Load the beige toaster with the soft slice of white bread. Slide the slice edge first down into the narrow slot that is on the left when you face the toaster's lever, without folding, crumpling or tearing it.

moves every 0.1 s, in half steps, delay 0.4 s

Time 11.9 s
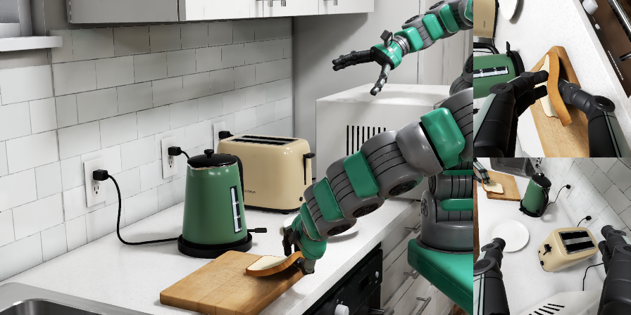C512 R581543723420546462442456568126t500425646i512574647m488574647e663498694 L528620586479564574531576443006t500511644i512488646m488488646e594543518

L489436518517452469500t500499500i500501500m500501500
L487434520519452468500
L488428524518454471500
L491420532517456472500t500500501
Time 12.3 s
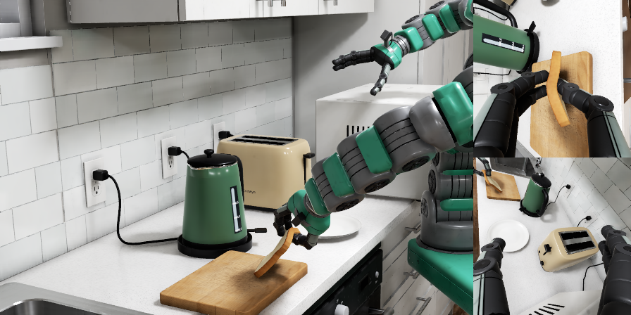C512 R581543723420547462442456568126t500425646i512574647m488574647e663498694 L526607588467562571563571468004t500510644i512489646m488489646e600534522

L497410545515462476500
L498400560513466480500
L504404578511470482500
L507416592513470480500
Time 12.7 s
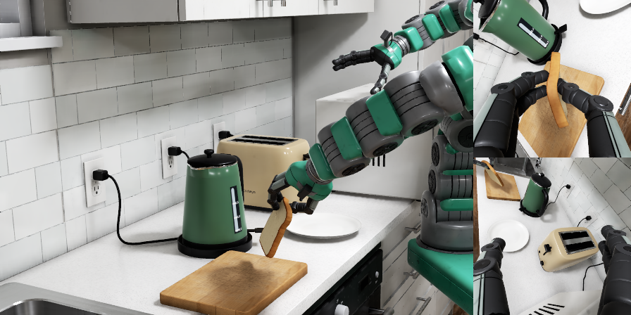C512 R581543723420547462442456568126t500425646i512574647m488574647e663498694 L523591594456562565584554505005t500511645i512489646m488489646e607517536

L509432604513470480500
L508444612513470480500e532466634
L510458618511470482500
L508468620512470483500
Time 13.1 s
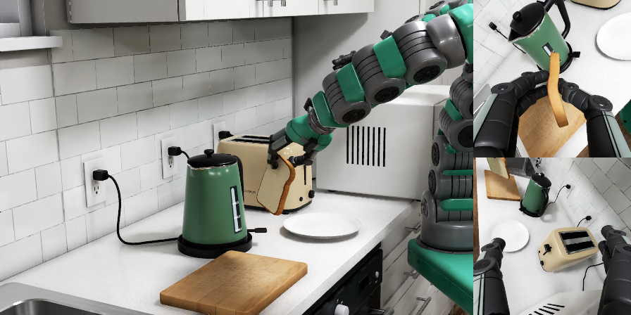C512 R580543723420547462442456568126t500425646i512574647m488574647e663498694 L523573607452564560587541526005t500511645i512489646m488489646e613505552

L509474624514470482500
L506480624513470480500
L506486624513470480500
L505488625513470480500
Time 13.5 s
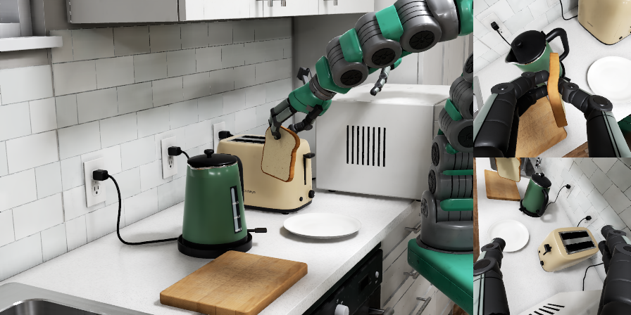C512 R581543723420547462442456568126t500425646i512574647m488574647e663498694 L525562631448567553583527548005t500511645i512489646m488489646e620497581

L503490626513472480500
L501492627512474483500
L497494625508484491500
L496496624
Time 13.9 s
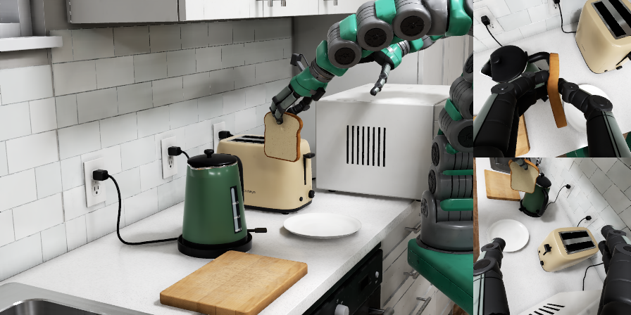C512 R581543723420547462442456568126t500425646i512574647m488574647e663498694 L527558657446570546573511568005t500511645i512489646m488489646e625500609

L493498613
L490496603
L489494591
L485496577e440516513
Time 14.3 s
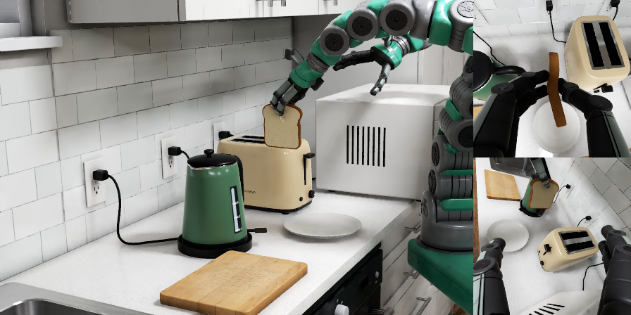C512 R581543723420547462442456568126t500425646i512574647m488574647e663498694 L528557685447574542562500579005t500511645i512489646m488489646e624508629

L485494567e437512510
L482496562e433518511
L481496557e435522517
L479498551e439524522
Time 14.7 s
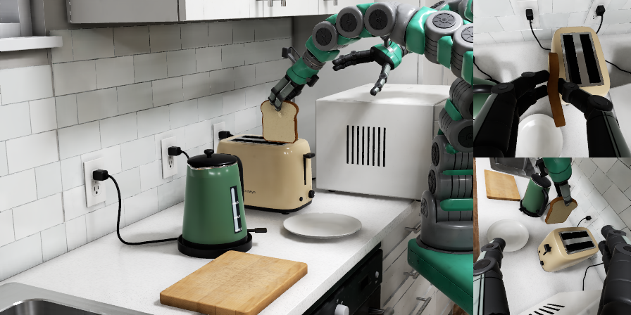C512 R581543723420546462442456568126t500425646i512574647m488574647e663498694 L527557706447574542562500579005t500511645i512489646m488489646e615514638

L478498550e442528526
L474500548e443536534
L469502541e443542538
L469504531e453540534
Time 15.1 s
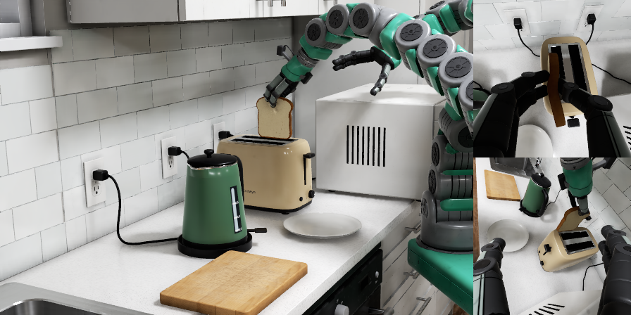C512 R581543723420546462442456568126t500425646i512574647m488574647e663498694 L524556719447573542562500578005t500511645i512489646m488489646e601518641

L479508519
L489502508
L494504502
hold
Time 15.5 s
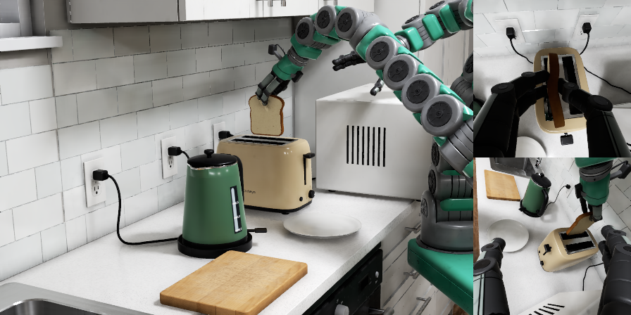C512 R581543723420546462442455568126t500425646i512574647m488574647e663498694 L518557729447573543562499578005t500511645i512489646m488489646e588526648

hold
hold
hold
hold
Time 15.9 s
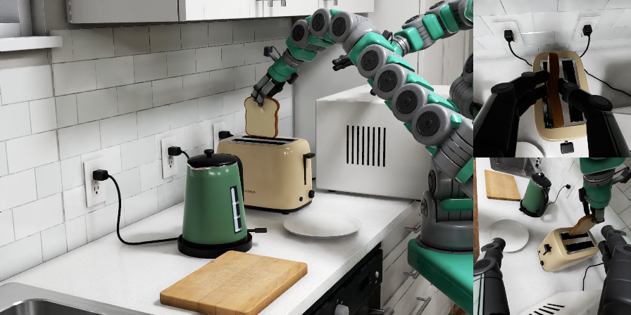C512 R581543723420546462442456568126t500425646i512574647m488574647e663498694 L516558731447573543562499578005t500511645i512489646m488489646e584530651

hold
hold
hold
hold
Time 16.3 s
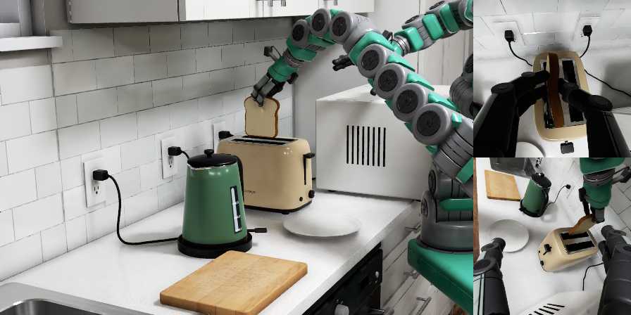C512 R581543723420546462442456568126t500425646i512574647m488574647e663498694 L516558731447573543562499578005t500511645i512489646m488489646e584530651

hold
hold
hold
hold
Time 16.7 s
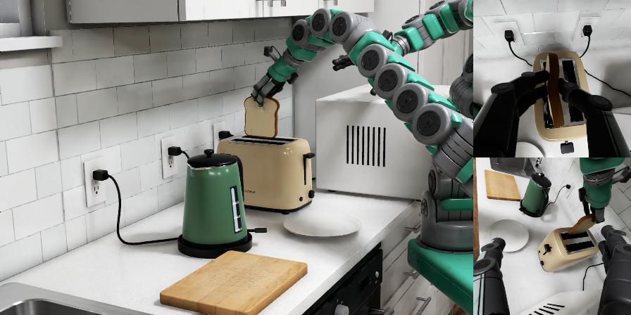C512 R581543723420546462442456568126t500425646i512574647m488574647e663498694 L516558731447573543562499578005t500511645i512489646m488489646e584530651

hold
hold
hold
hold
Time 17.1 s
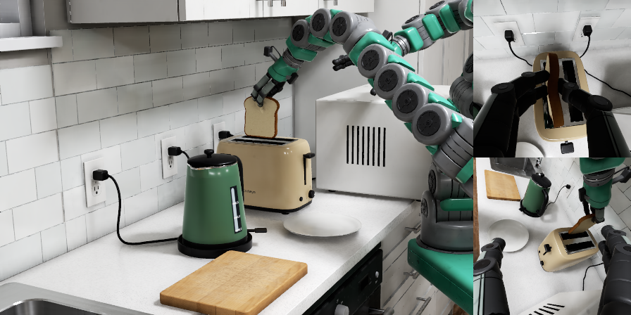C512 R581543723420546462442456568126t500425646i512574647m488574647e663498694 L516558731447573543562499578005t500511645i512489646m488489646e584530651

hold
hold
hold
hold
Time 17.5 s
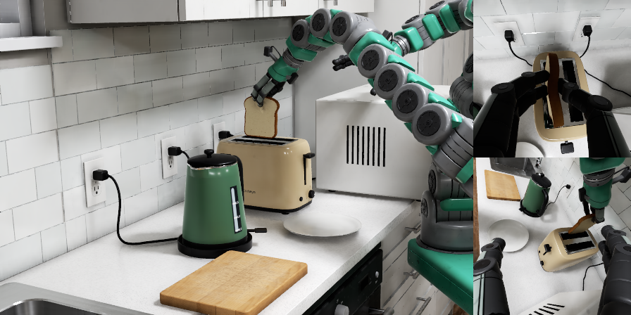C512 R581543723420546462442456568126t500425646i512574647m488574647e663498694 L516558731447573543562499578005t500511645i512489646m488489646e584530651

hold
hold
L495504506500504500500
L492510509500506500500
